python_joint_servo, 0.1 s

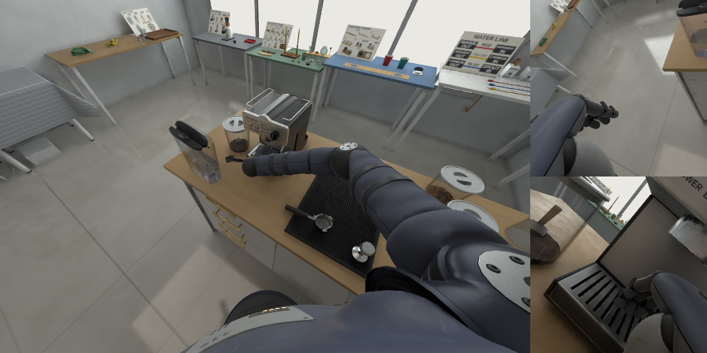R joints 69 18 -103 70 15 -77 111, 688 -162 50, 32 -20 -93, 79 -49 38, 59, tips 15 10 125, 21 83 125, 4 84 125, -13 85 122, -28 88 109. L joints -14 77 53 117 84 -95 16, 399 468 392, 0 0 -100, -100 0 0, 96, tips 15 12 123, 21 -106 124, 4 -106 125, -13 -107 122, -28 -104 102. Torso joints 843. Base. Head -15 51. Camera 124 -20 648, 61 -16 -78, -26 -97 0
right.servo_j([1.204, 0.314, -1.799, 1.218, 0.258, -1.344, 1.936])
right.gripper.move(0.059)
right.move_thumb(0.015, 0.010, 0.125)
right.move_index(0.021, 0.083, 0.125)
right.move_middle(0.004, 0.084, 0.125)
right.move_ring(-0.013, 0.085, 0.122)
right.move_little(-0.028, 0.088, 0.109)
left.servo_j([-0.236, 1.352, 0.923, 2.034, 1.460, -1.659, 0.286])
left.gripper.move(0.096)
left.move_thumb(0.015, 0.012, 0.123)
left.move_index(0.021, -0.106, 0.124)
left.move_middle(0.004, -0.106, 0.125)
left.move_ring(-0.013, -0.107, 0.122)
left.move_little(-0.028, -0.104, 0.102)
torso.move(0.843)
base.move(0.000, 0.000, 0.000)
head.move(-0.263, 0.890)

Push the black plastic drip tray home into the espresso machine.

right.servo_j([1.193, 0.306, -1.799, 1.199, 0.252, -1.334, 1.940])
right.gripper.move(0.058)
right.move_thumb(0.015, 0.009, 0.125)
right.move_index(0.021, 0.084, 0.125)
right.move_middle(0.004, 0.085, 0.125)
right.move_little(-0.028, 0.087, 0.109)
head.move(-0.260, 0.890)
